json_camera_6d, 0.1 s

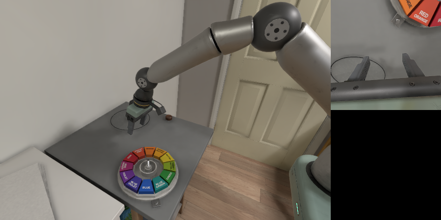R -119 69 683, -26 77 58, -50 41 -76, 68. Base. Camera 1302, 3 -86 -51
{"arm": {"position": [-0.119, 0.069, 0.683], "rotation": [0.826, 0.488, -0.282, -0.501, 0.407, -0.764], "gripper": 0.068}, "base": [0.000, 0.000, 0.000]}

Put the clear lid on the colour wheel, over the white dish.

{"arm": {"position": [-0.140, 0.043, 0.734], "rotation": [0.877, 0.455, -0.157, -0.375, 0.443, -0.814], "gripper": 0.068}, "base": [0.000, 0.000, 0.000]}
